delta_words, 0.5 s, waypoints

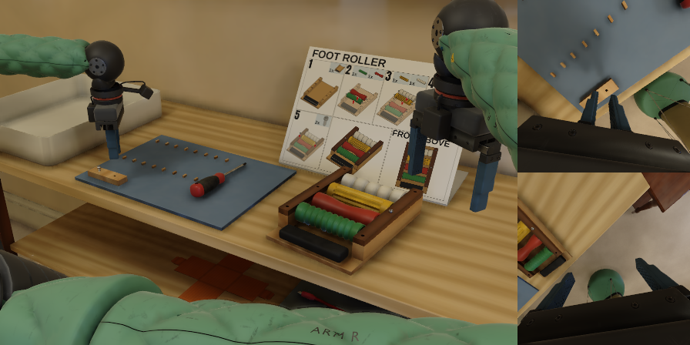R 258 362 703, 0 100 1, 47 1 -88, 110. L -331 529 1191, 0 100 0, 9 0 -100, 21. Base. Camera 611, 0 44 90, 100 0 0

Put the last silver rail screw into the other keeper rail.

R right 0 L left 47 down 2 away 18 ccw 10 B500500500
